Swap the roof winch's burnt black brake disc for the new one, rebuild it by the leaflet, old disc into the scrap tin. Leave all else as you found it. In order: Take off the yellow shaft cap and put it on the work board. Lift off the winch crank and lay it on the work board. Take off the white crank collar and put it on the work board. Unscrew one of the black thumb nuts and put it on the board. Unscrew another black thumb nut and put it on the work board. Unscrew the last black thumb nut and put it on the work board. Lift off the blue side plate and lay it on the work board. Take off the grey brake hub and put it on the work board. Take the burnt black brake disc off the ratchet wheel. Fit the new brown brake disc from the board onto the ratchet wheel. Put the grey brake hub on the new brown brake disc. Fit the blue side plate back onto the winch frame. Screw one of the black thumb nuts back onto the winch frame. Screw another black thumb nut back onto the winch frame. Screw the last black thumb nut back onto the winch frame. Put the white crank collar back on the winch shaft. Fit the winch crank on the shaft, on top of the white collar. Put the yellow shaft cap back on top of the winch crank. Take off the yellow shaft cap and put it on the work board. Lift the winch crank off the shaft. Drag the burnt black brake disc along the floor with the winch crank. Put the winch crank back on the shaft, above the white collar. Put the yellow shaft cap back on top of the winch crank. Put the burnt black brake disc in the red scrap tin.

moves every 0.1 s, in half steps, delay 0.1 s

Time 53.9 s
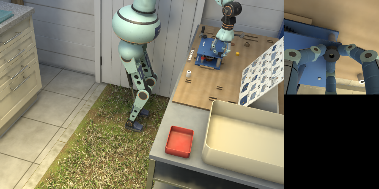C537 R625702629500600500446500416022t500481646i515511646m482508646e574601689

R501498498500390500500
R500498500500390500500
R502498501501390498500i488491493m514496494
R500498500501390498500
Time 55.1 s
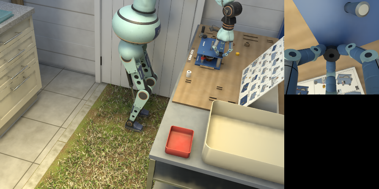C537 R625702628500600501591499542022t500481646i516510646m483508646e575602689

R499498502500390500500
R499498502500390500500
R500498500501390498500
R500498500501390498500
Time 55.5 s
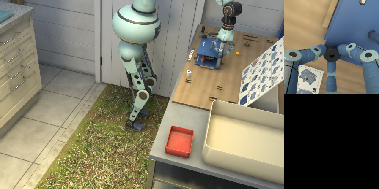C537 R625702628500600500530500595022t500481646i516511646m483509646e575602689

R499498502500390500500
R499500502498396499500
R500500500500438500500
R500498500500476500500
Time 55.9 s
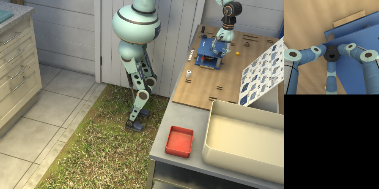C537 R625702629500600500457500590022t500481646i516511646m483509646e575601689

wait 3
Rt500509496i486491492m513496494
hold
R497498500
hold
hold
Rt500507497i489494495m510497496
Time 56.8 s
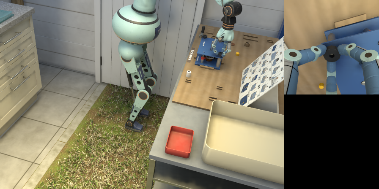C537 R625702629500600500453500588022t500481646i516511646m483509646e575601689

R500498500500502500500t500502499i496498499m503499499
R500498500500508500500t500499500i501500500m499501500
R499498502500520500500t500497500i503501500m497502500
R499498502500554500500t500495500i504502500m496502500
R498500499500590500500t500494500i505503500m495503500
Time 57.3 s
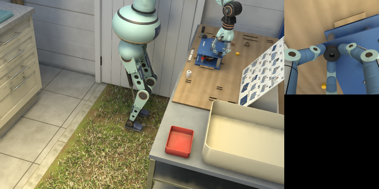C537 R625701629500600500460500591026t500479646i518511647m481510646e574601689

R498500499500608500500t500495500m497502500
R500500500500610500500t500498500
R502500501502610501500i501500500
R502500501502610501500
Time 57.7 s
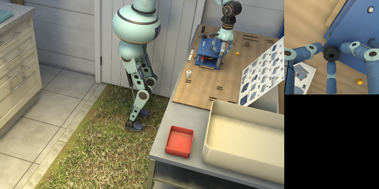C537 R625701629501600500532500595037t500473646i523514647m478513646e574601689

R501500498499610502500
R500500500499610502500
R500500500500610500500
R500500500500610500500
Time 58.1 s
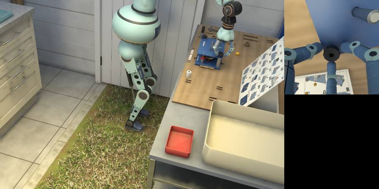C537 R625701629500600500587500549037t500473646i523513647m478513646e574601689

R500500500502612501500
R500500500502612501500
R500500500500610500500
R500500500499610502500
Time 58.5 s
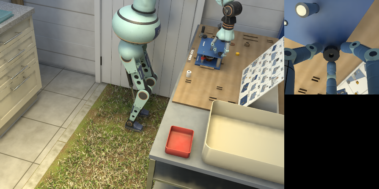C537 R625701629500600501591500458037t500473646i523513647m478513646e574602689

R500500500499612502500
R500500500500610500500
R500500500500612500500
R498500499500612500500
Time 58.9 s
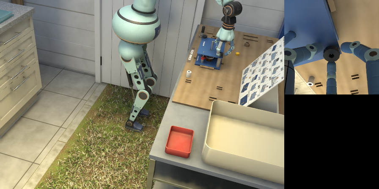C537 R625701629500600500531500405037t500473646i523513647m478513646e574601689

R500500500500610500500
R500500500500612500500
R500500500499610502500
R500500500499612502500
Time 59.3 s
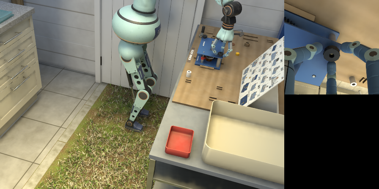C537 R625701629501600500451501413037t500473646i523513647m478513646e574601689

R500500500500612500500
R500500500500612500500
R500500500499610502500
R500500500499610502500
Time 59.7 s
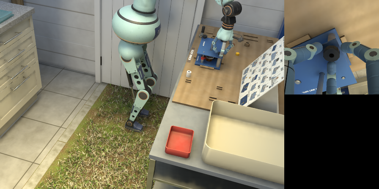C537 R625701629501600500405501469037t500473646i523513647m478513646e574601689

R500500500500608500500
R500500500500604500500
R500500500500564500500
R502500501500522500500
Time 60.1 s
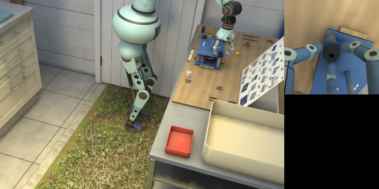C537 R625701629501600500417500556037t500473646i523513647m478513646e574601689

hold
R500500500
hold
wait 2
R500502500
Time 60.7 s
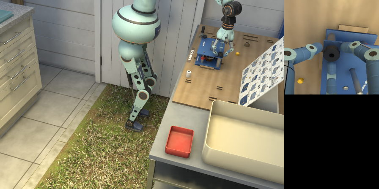C537 R625701629501600500423500564037t500473646i523513647m478513646e574601689

hold
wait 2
Rt500504500i495497499m504498500
hold
R500500500500498500500t500504500i495497500m504498500
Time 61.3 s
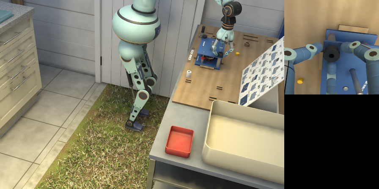C537 R625702629501600500423500564035t500474646i522513647m478512646e574601689

R500500500500494500500t500504500i496498500m504498500
R500500500500484500500t500504500i496498500m504498500
R500500500500470500500t500504500i500500499m504498500
R500500500500440500500t500502500i497498499m503499499
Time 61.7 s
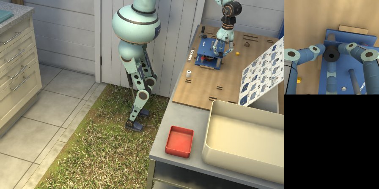C537 R625701629501600500421500561026t500479646i518511647m482510647e574601689

R500500500500408500500t500505497i492494496m508496496
R500500500500392500500t500509496i487491494m512494494
R500500500500390500500t500511495i486491493m514493493
R500498500501392498500
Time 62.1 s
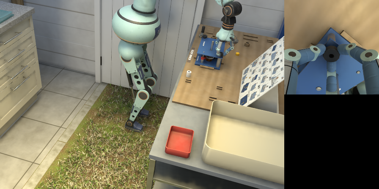C537 R625701628500600500400500503023t500480646i517510646m483509647e574601689

R500498500501392498500m514493493
R500500500500390500500
R499498502500390500500
R499498502501390498500
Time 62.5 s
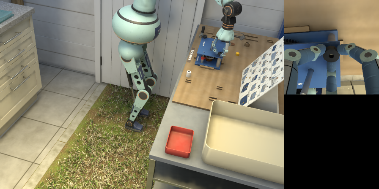C537 R625701628500600500430500429022t500480646i516509646m483509646e575601689

R500500500501390498500
R500498500500390500500
R499498502500392500500
R499498502501392498500
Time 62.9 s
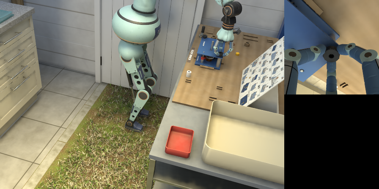C537 R625701629500600500505500400022t500480646i516509646m483509646e574601689

R498498499501390498500
R498498499500390500500
R500498500500392500500
R500498500500390500500
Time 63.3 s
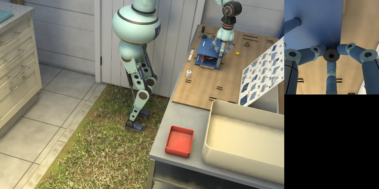C537 R625701629500600500576500436022t500481646i516509646m484509646e574601689

R498498499500390500500
R498498499500388500500
R500498500501390498500
R500498500501390498500
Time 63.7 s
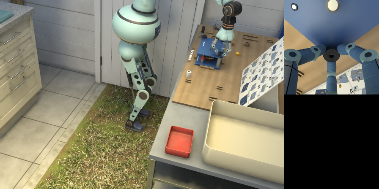C537 R625701629500600500600500502022t500481646i516510646m484509646e574601689

R500498500500392500500
R500498500500390500500
R500498500500392500500
R500498500498392499500
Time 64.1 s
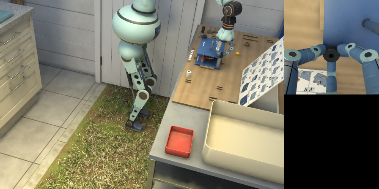C537 R625701629500600501558500582022t500480646i516509646m484509646e574602689

R500498500500390497500
R500498500501390498500
R500498500500398500500i487493494
R500498500500436500500
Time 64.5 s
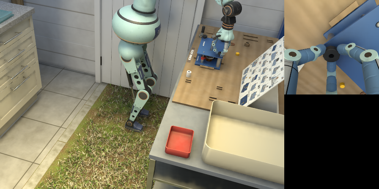C537 R625701629500600500480500598022t500480646i516509646m483509646e574601689

R500498500500476500500
Rt500508497i489494495m512494494
Rt500506497i491495496m510495495
hold
hold
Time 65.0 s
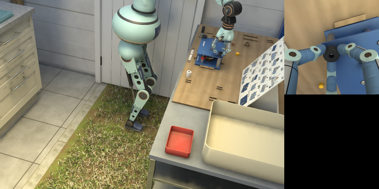C537 R625701629500600500453500588023t500480646i516510647m483509646e574601689

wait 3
Rt500503499i496498498m505497498
R502498501500502500500t500500501i499500500m501500500
R502498501500508500500t500498500i502501500m498501500
R500498500500518500500t500496500i503502500m496502500
R500500500500552500500t500494499i505503499m494503499
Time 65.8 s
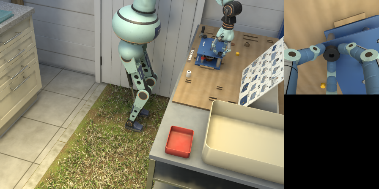C537 R625701629500600500457500590027t500478647i518511647m482510647e574601689

R500500500500588500500t500496500i505503500m495503500
R500502500500602500500i503502500m497502500
R500500500499606502500
R500500500499608502500
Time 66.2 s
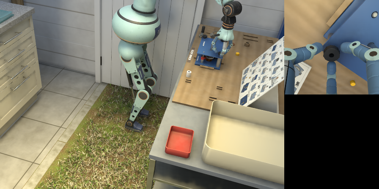C537 R625701629501600500509500600037t500474646i523513647m477513646e574601689

R500500500500606500500
R500500500500606500500
R500500500502606501500
R500500500502606501500
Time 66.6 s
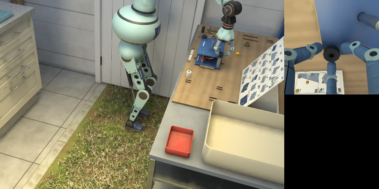C537 R625701629500600500584500554037t500474646i523514647m477513647e574601689

R500500500500608500500
R500500500500606500500
R500500500500606500500
R500500500499606502500
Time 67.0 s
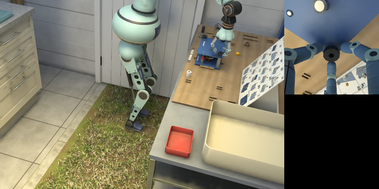C537 R625701629501600500597499477037t500474646i523514647m477513647e574601689

R500500500499606502500
R500500500500606500500
R500500500500608500500
R500500500500606500500
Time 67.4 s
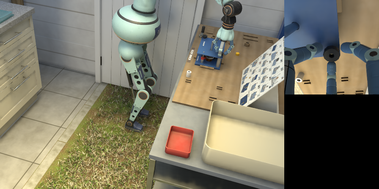C537 R625701629500600500552500415037t500474646i523514647m477513647e574601689

R500500500500608500500
R500500500500608500500
R500500500500606500500
R500500500500606500500
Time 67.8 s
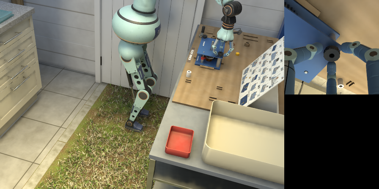C537 R625701629501600500474500403037t500474646i523514647m477513647e574601689

R500500500500606500500
R500500500499606502500
R500500500499608502500
R500500500500606500500
